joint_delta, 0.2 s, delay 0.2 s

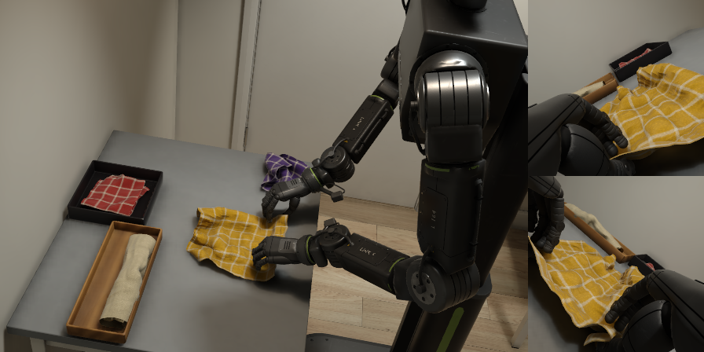R joints -4 36 -62 93 -59 -28 102, 316 -86 27, 24 24 -94, 90 30 31, 15, tips 12 25 104, 17 53 105, 3 53 105, -10 53 102, -23 55 92. L joints -16 20 -48 89 -67 -34 106, 319 49 28, 32 -25 -91, -95 -6 -31, 12, tips 13 -27 105, 18 -51 106, 3 -52 105, -10 -52 102, -23 -54 92. Torso joints 918. Base. Camera 286 1093 1111, 5 -78 -63, -98 -15 11

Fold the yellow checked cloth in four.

R493506499511498494499511t500495500i500505500m500505500r500505500l500505500 L487504499509488496507509t500504500i500495500m500496500r500496500l500495500
